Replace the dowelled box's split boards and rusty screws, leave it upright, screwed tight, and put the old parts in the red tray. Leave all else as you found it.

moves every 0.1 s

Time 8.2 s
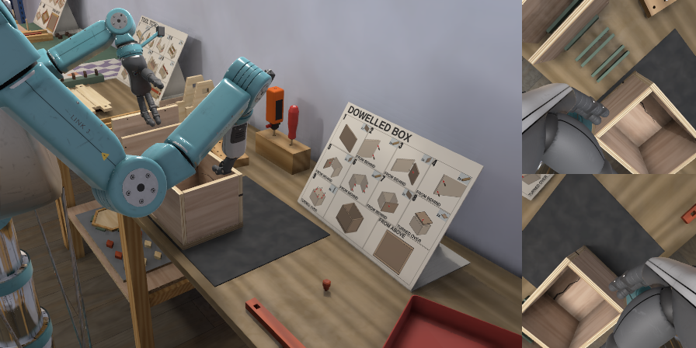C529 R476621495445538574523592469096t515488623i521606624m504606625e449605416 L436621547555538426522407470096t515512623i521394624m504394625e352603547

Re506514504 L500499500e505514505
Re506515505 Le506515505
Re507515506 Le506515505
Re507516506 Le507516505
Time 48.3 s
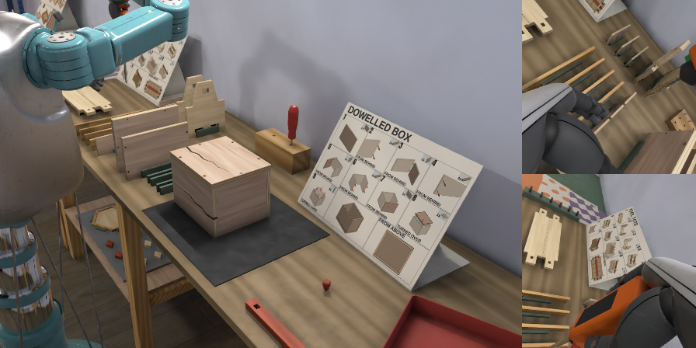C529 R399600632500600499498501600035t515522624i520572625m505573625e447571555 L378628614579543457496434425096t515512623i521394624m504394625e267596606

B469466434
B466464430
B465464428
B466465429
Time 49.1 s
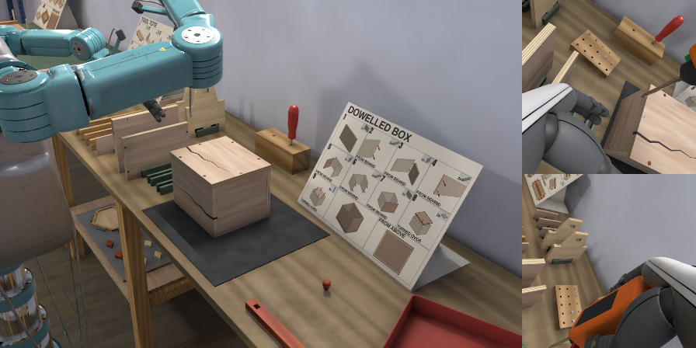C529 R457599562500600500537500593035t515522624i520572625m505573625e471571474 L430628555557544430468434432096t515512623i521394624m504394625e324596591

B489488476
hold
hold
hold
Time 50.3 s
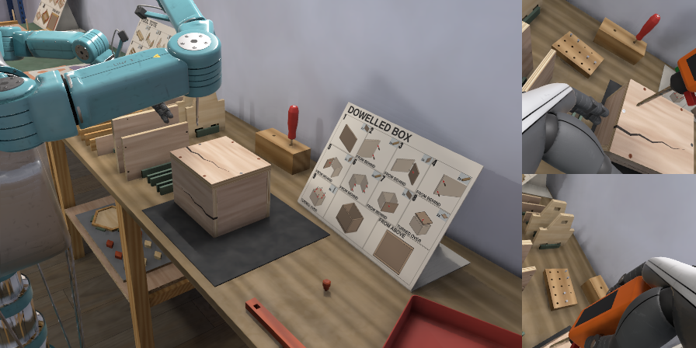C529 R460601555500600500547500589035t515522624i520572625m505573625e471571466 L434626549557544431462439430096t515512623i521394624m504394625e327596589

L501483514512497486500
L501483513512497487500
L501482512511497487500
L501483513511497487500
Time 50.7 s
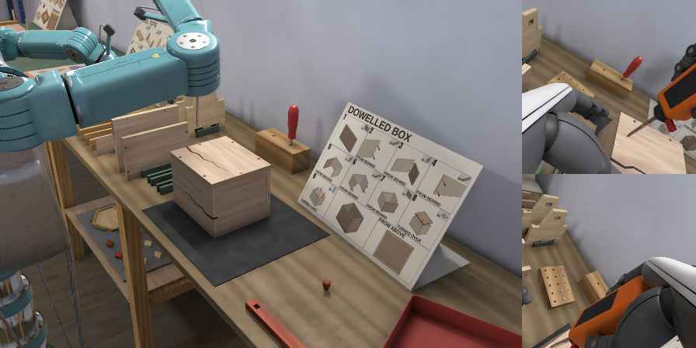C529 R460602555500600500552500585035t515522624i521572625m503573625e470571466 L435617556569542442455462419096t515512623i521394624m504394625e322597588

R499499500 L501483514511497486500
L501483513511497486500
L501483513511496486500e492505498
L501484513512496487500
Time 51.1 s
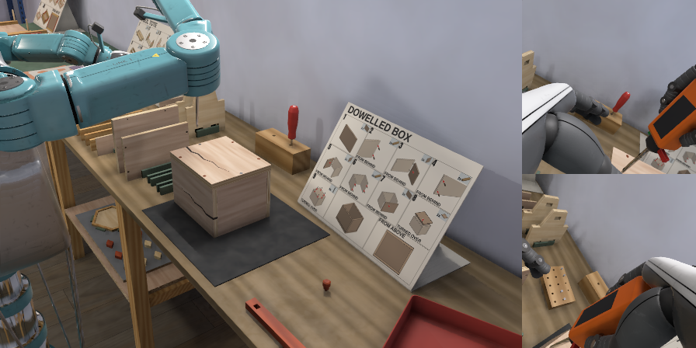C529 R460602555500600500552500585035t515522624i521572625m503573625e470571466 L436610563580536452454485412096t515512623i521394624m504394625e318599588

L501485512511497488500
L501491508507498492500
hold
L500499500500500499500
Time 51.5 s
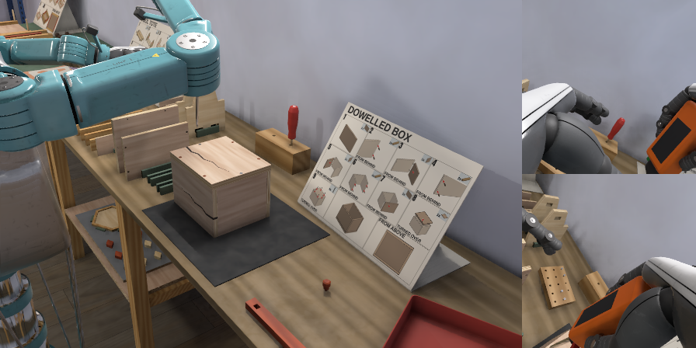C529 R460602555500600500552500585035t515522624i521572625m503573625e470571466 L436606566585532458456500410096t515512623i521394624m504394625e317601587

hold
hold
L516507494499502500500
L531514489499504500500
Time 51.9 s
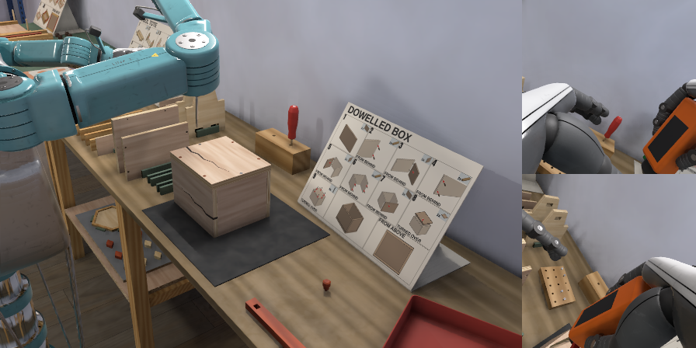C529 R460602555500600500552500585035t515522624i521572625m503573625e470571466 L440607565584531456454500411096t515512623i521394624m504394625e319602587

L539517486500505500500
L539516486500504500500e538512494
L538515486500502500500e538511492
L536512488e536510490
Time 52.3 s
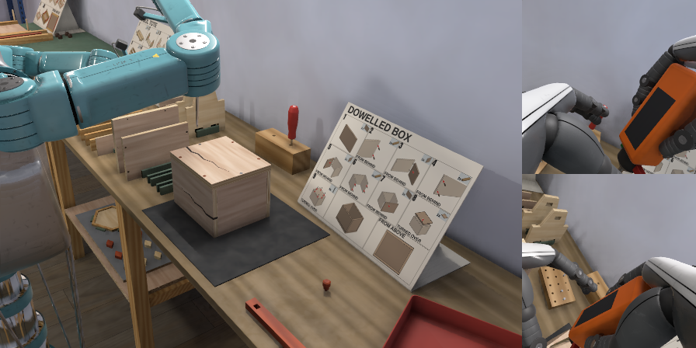C529 R460602555500600500552500585035t515522624i521572625m503573625e470571466 L457614559582531452449499414096t515512623i521394624m504394625e335608584

L526508498e524505492
L515503509e511499497
L508500514e504496501
L506500514t500499501e503496501
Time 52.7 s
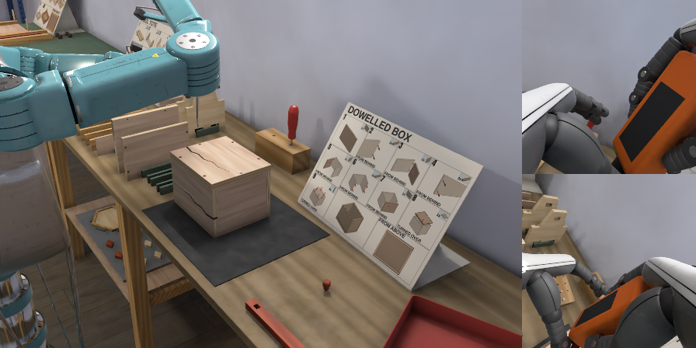C529 R460602555500600500552500585035t515522624i521572625m503573625e470571466 L463615561582531452449500414096t515515622i521394624m504394625e342608582

L505500510e502497501
L502499504500500500500t501496502
L497500496
L491498491t502493502
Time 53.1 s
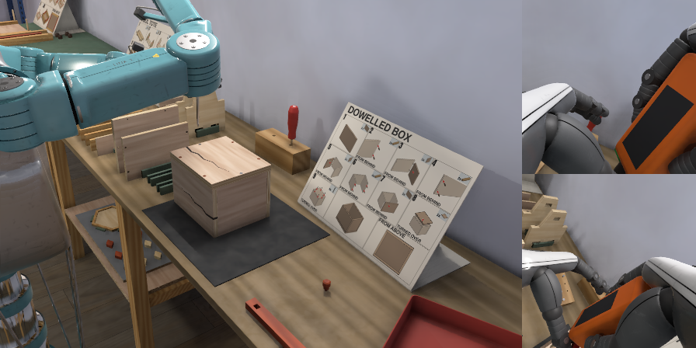C529 R460602555500600500552500585035t515522624i521572625m503573625e470571466 L463615562582531452449500414096t515514622i521394624m504394625e342608582

L479495492t502494502
L469492495t501498501
Rt502536487 L476493499t500502500
Lt499502499
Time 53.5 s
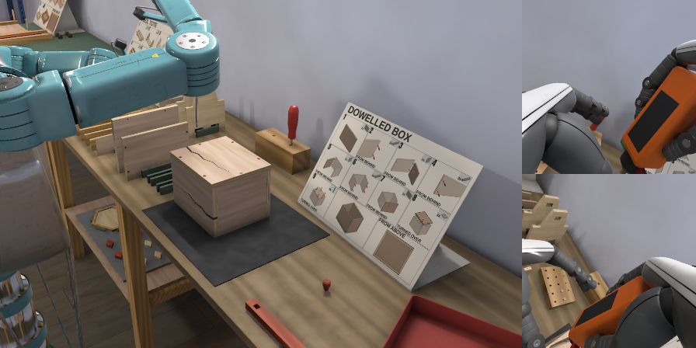C529 R460602555500600500552500585035t515522624i521572625m503573625e470571466 L454613560582531452450500414096t516511624i521394624m504394625e334608584

L500500499
hold
Lt500501500
hold
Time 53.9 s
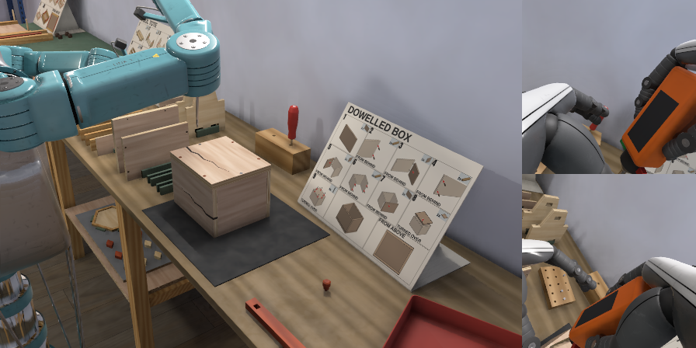C529 R460602555500600500552500585035t514522624i521572625m503573625e470571466 L454613560582531452449500414096t515512623i521394624m504394625e334608584

hold
L479493510e477488507
R500501500500499499500 L460487518e457479510
R497511499500492497500 L464493511496501505500e466478508
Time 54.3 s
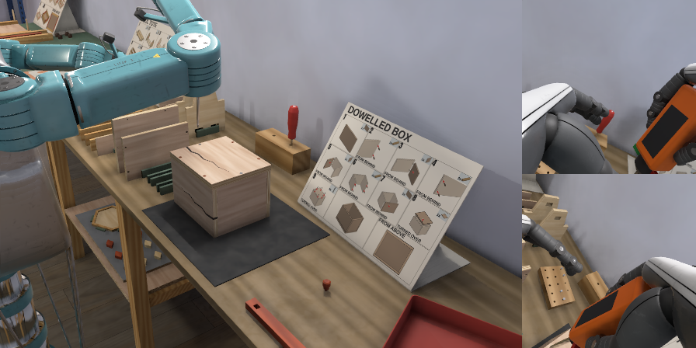C529 R460602555501600500551500586035t514522624i521572625m503573625e470571466 L444610565582531452450499414096t515512623i521394624m504394625e325604586

R496521498500487496500 L482506496491502511500e488483505
R501521498500490497500 L493513487489502514500e501485504
R503512499 L494514486489501514500
R499504500 L492513487489501514500
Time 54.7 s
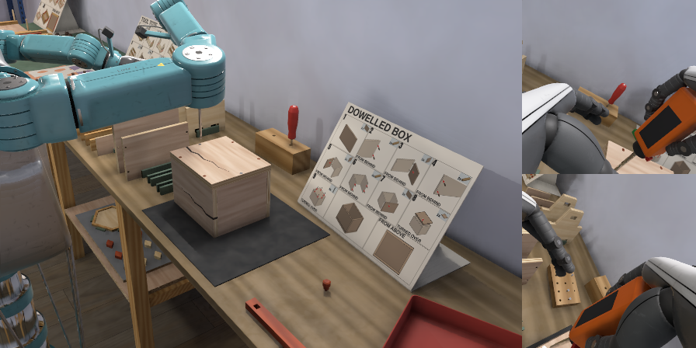C529 R460610554504600500541498591035t514522624i521572625m503573625e472576464 L440615560574538445450476417096t515512623i521394624m504394625e323598588

R497501500 L492513487489502514500
L493513487489502514500
L494513487489502514500
L494514488489502514500
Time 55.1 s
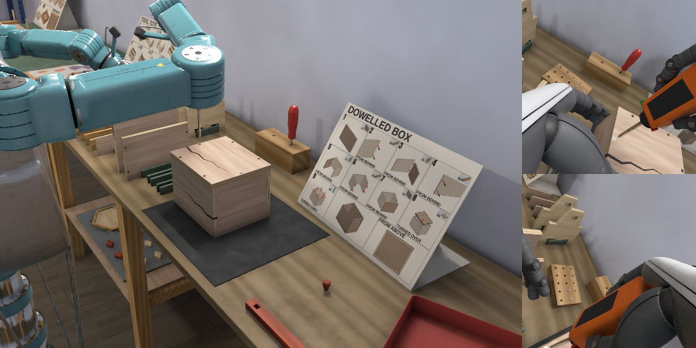C529 R460610554504600500541498591035t514522624i521572625m503573625e472576464 L437621554565542436456453424096t515512623i521394624m504394625e325595589

R500499500 L493514488490502514500e509492501
L493514487490502514500
L494512488490501513500
L496508493493501508500
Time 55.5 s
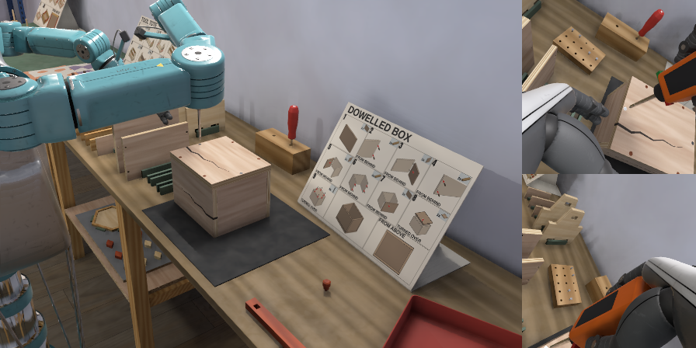C529 R460610554504600500541498591035t514522624i521572625m503573625e472576464 L434626549555543429465435433096t515512623i521394624m504394625e329593589

L498502497
hold
hold
L500500500
R499501500501500500500
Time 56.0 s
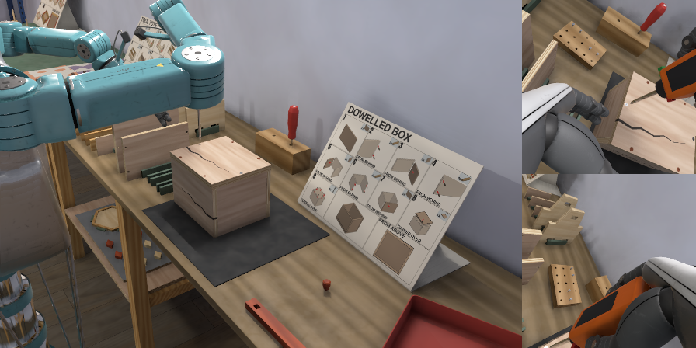C529 R460610554504600500541498591035t514522624i521572625m503573625e472576464 L433627548554543428465434434096t515512623i521394624m504394625e329593589

R498505500
R499508500
R500508500
R500508500t504536487
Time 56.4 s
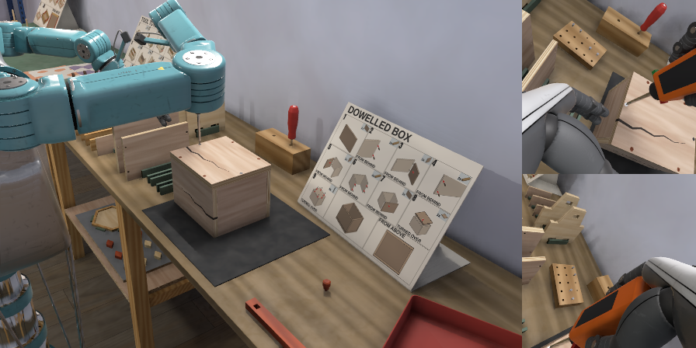C529 R459614555504600501541497591035t514522624i521572625m503573625e473578464 L433627549554543428465434434096t515512623i521394624m504394625e329593589

R500508500
R500507499
hold
hold
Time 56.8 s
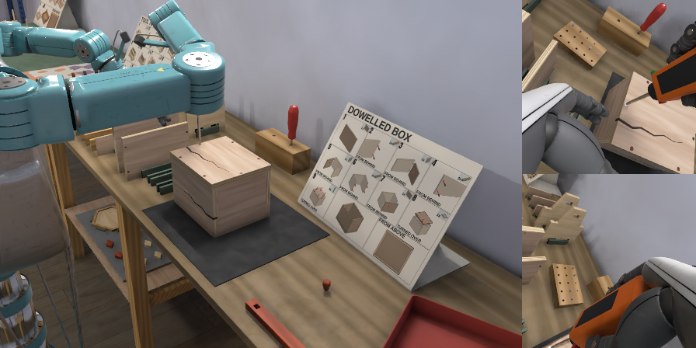C529 R459615554505600501541497591035t514522624i521572625m503573625e473579463 L433627548554543428465434434096t515512623i521394624m504394625e329593589

hold
R500505500
R500507500
R500510500
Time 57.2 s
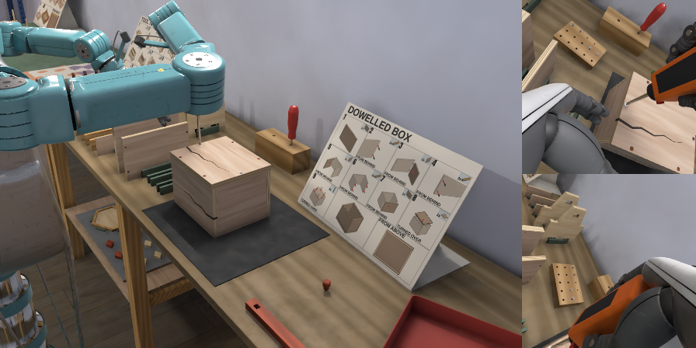C529 R459615555505600502541497591035t518521624i520572625m503571625e473579464 L433627548554543428465434434096t515512623i521394624m504394625e329593589

R500512500
R500514500
R501516500t494536486i501475492m501492497
Rt495536487i501475492m502492497
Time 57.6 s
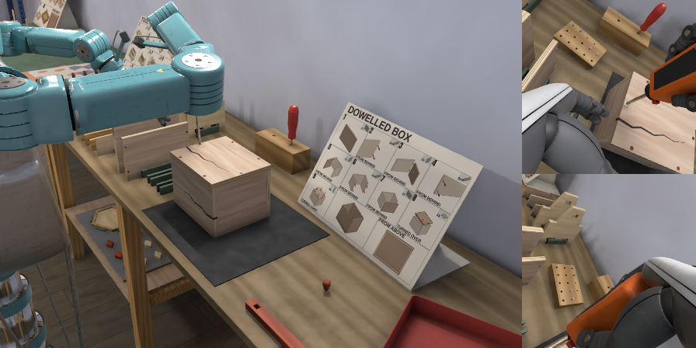C529 R459615555505600502542496591033t525521624i520572625m503568624e472580464 L433626548555543428465434434096t515512623i521394624m504394625e329593589

R501517499499498500500
hold
R502517499
hold
